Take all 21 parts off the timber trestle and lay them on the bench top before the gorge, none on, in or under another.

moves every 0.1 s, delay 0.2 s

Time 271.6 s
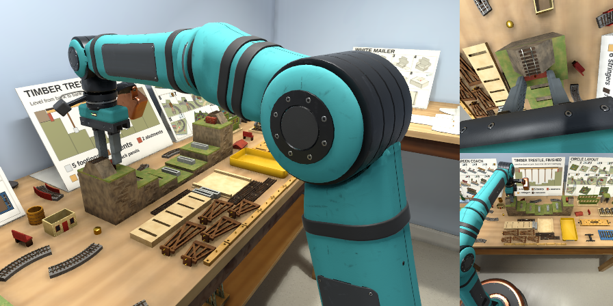C522 R430578432500600500415500553035

R501487499
R501490499
hold
hold
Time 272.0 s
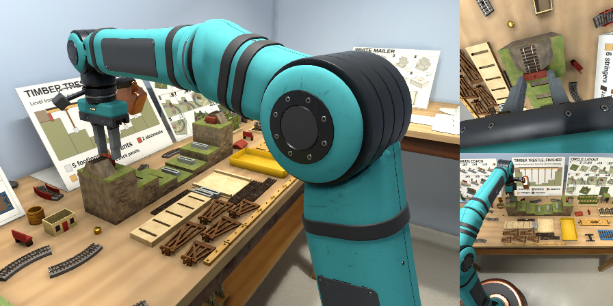C522 R430574432500600500415500553035

hold
R502493499
R503488500
R509488503
R517493508
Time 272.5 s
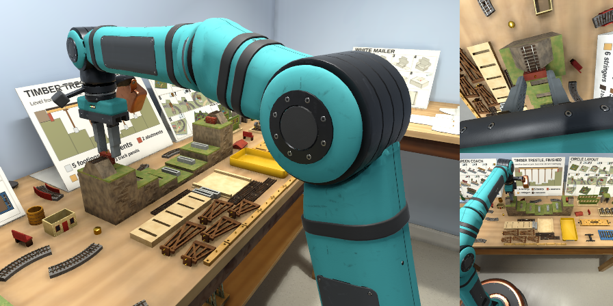C522 R430573432500600500415500553035

R532501515
R544506521
R553511525
R555513526501500500500
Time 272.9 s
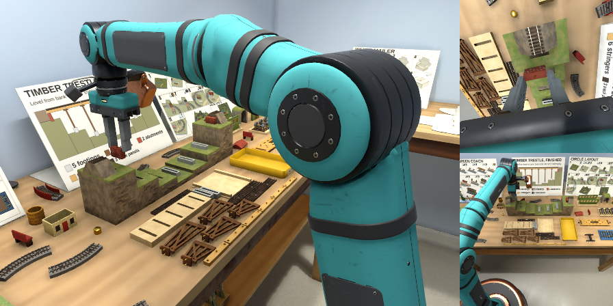C522 R438572436500600500415500553035

R555516526
R554519526
R552525525
R548531523
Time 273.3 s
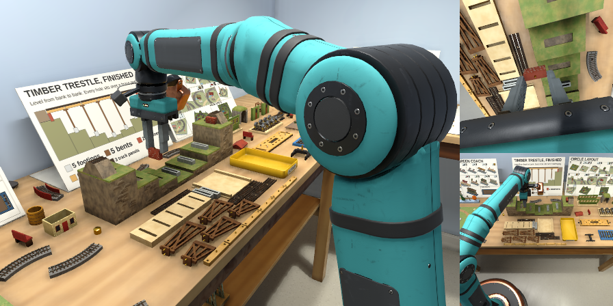C522 R457577446499600500415500553035

R539540518
R529546514
R518545508
R509538503
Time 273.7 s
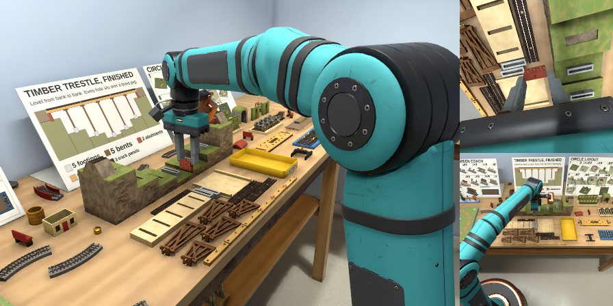C522 R473590455500600500415500553035

R503526500
R501516499
R501507499
hold
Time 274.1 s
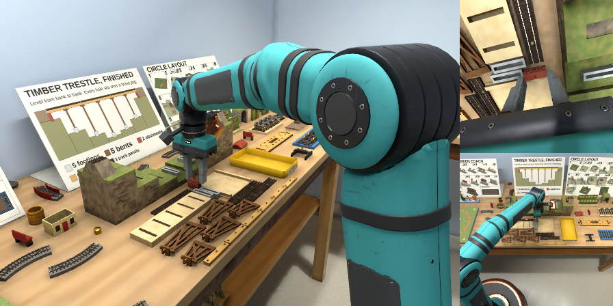C522 R476603456500600500415500553035

hold
R501499499500500500515
R501499499500500500510
hold
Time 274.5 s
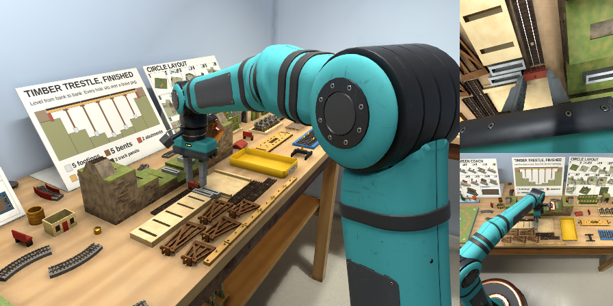C522 R477605456500600500415500553035

hold
R500497499
R500492499
R500485500
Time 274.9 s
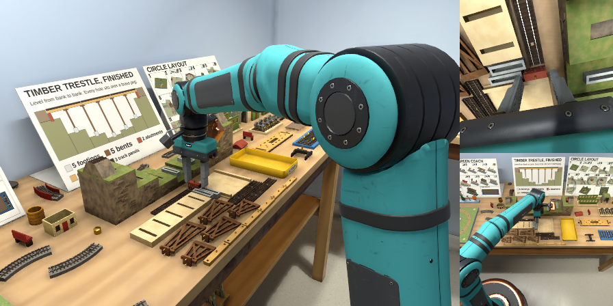C522 R477605456500600500415500553045

R497480503
R491478509
R479480519
R468483528500500500522
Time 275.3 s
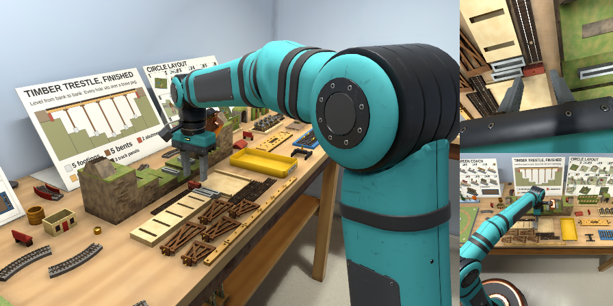C522 R476600457500600500415500553045

R462487534
R463493533
R470501526
R480510518
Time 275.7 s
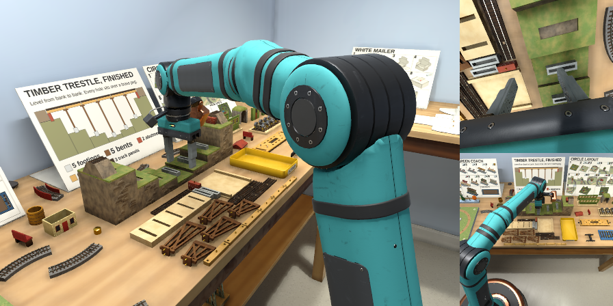C522 R464594467500600500415500553067

R490519509
R497524503
R500522500
R501514499
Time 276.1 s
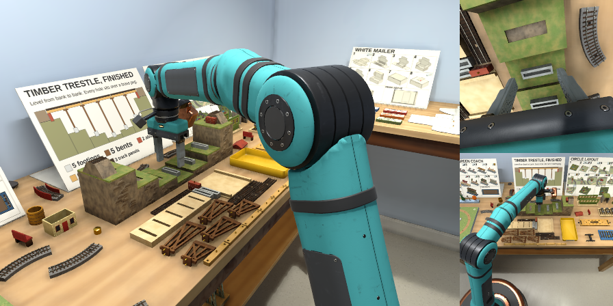C522 R457599474500600500415500553067

R501506499
hold
hold
R501498499500500500485
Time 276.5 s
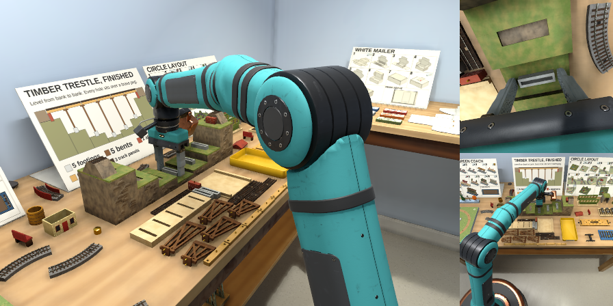C522 R457605474500600500415500553067

hold
hold
hold
hold
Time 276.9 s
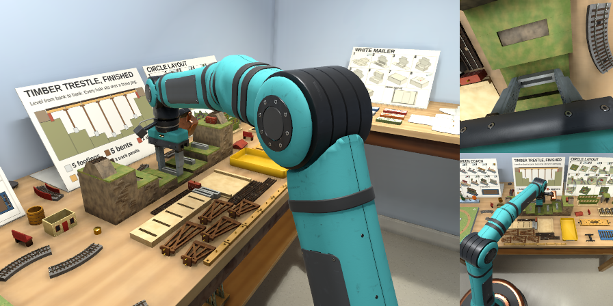C522 R457605474500600500415500553058

R501494499
R501490499
R501487499
R501489499
R501493499
hold
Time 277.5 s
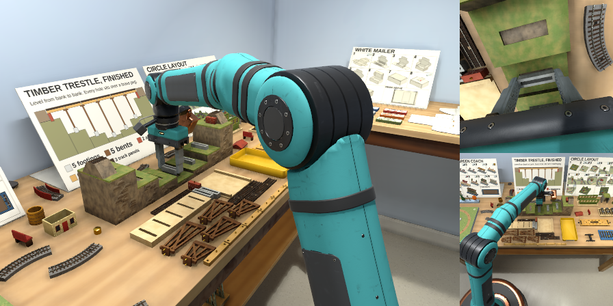C522 R457602474500600500415500553058

hold
R501498500
hold
R501497499
R504493499
R511488499
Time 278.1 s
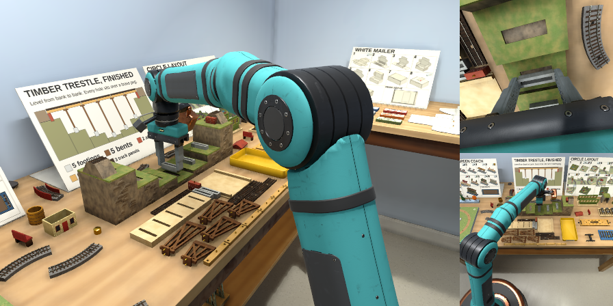C522 R457601474500600500415500553058

R528485500
R545485500
R559488500
R565490499
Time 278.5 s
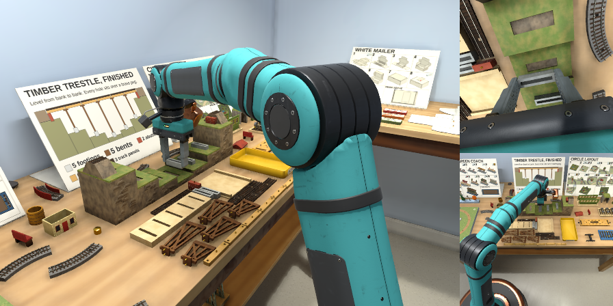C522 R462597474500600500415500553058

R566493499500500500500
R567495499
R567498500
R567502500
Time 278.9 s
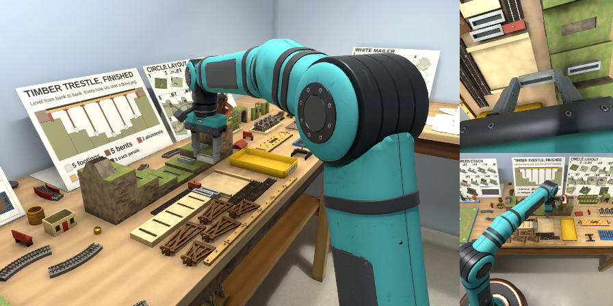C522 R485594474499600500415499553058

R564510500
R559517500
R545525500
R530528499
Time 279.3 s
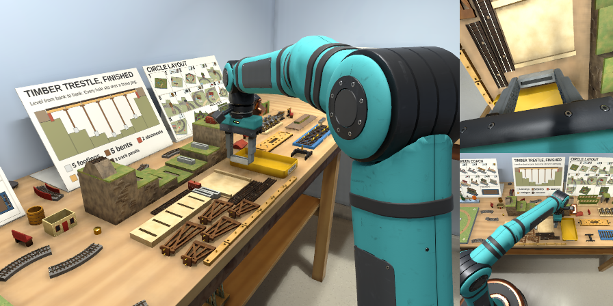C522 R509596475499600500415499553058

R514524499
R505516499
R501508499
hold
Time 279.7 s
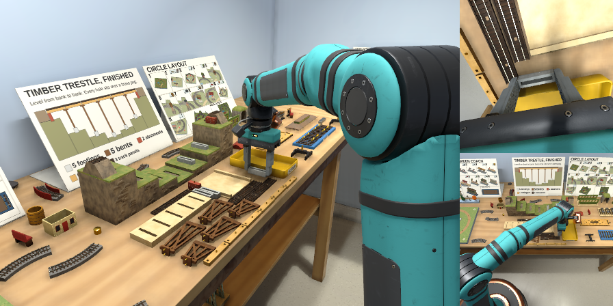C522 R520606475500600500415500553058

hold
R500500499500500500514
R500500499500500500509
hold
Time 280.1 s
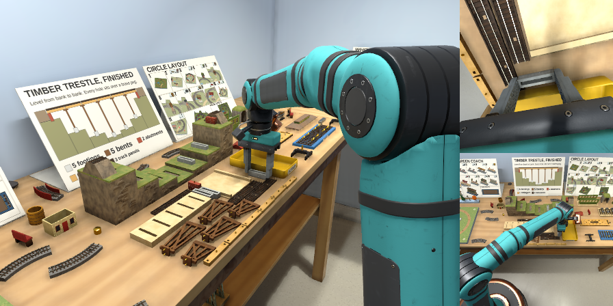C522 R520607475500600500415500553058

hold
R501497499
R501491499
R500485499
R495479498501500500500
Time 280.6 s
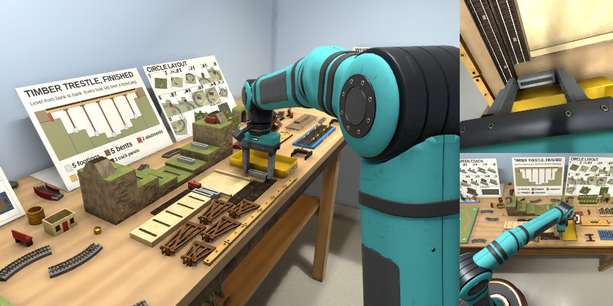C522 R520607475500600500415500553067

R487476497503500499500
R473474494505500497500
R460473492508500495500
R451475493509500494500
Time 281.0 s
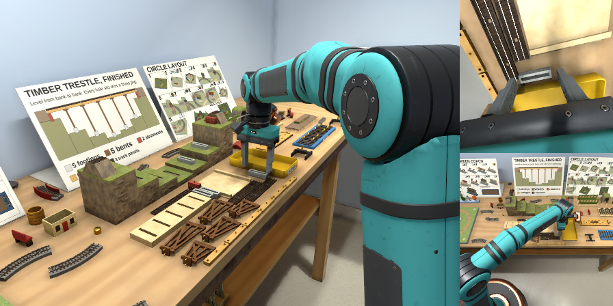C522 R518601475500600501415500553067

R447479497508500495500
R445484505506500496500
R445488513505500497500
R446493521
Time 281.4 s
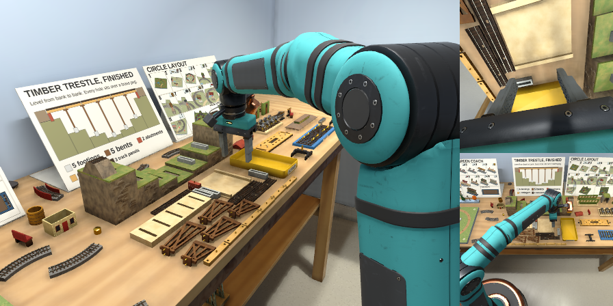C522 R501592472507599511415500553067

R449496526502500499500
R452500529
R455503528
R465509522
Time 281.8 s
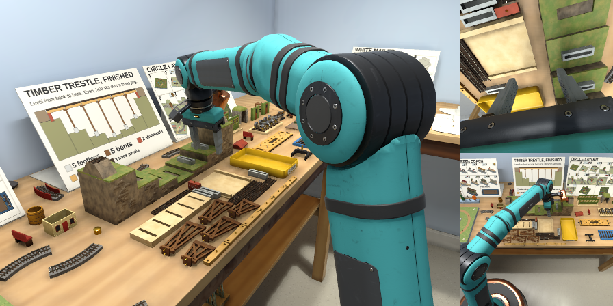C522 R481589479510598516415500553067

R476515515
R489521507
R496524502
R500521499
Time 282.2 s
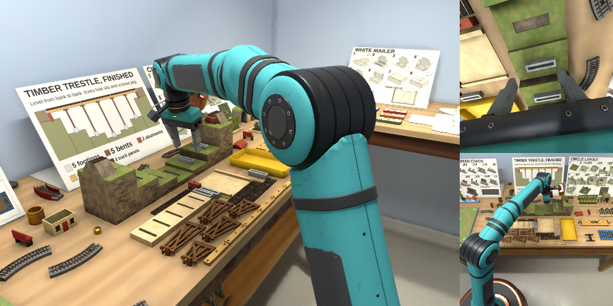C522 R467593488511598516415501553067

R501515499
R501507499
hold
hold
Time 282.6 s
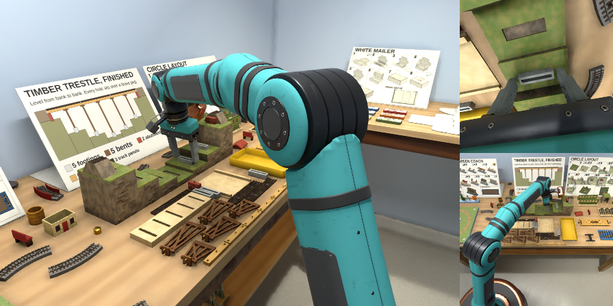C522 R466601489510598516415500553067

hold
R501498499500500501485
hold
hold
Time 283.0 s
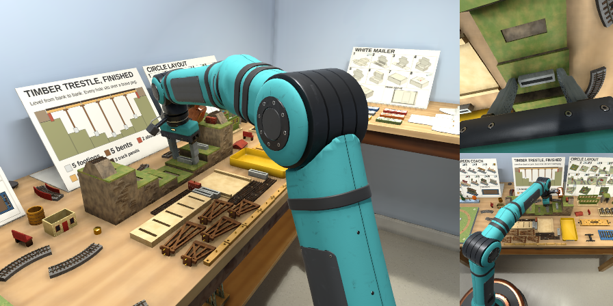C522 R466602489510598516415500553066

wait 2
R501494500
R501490500
R501487499
R501488499
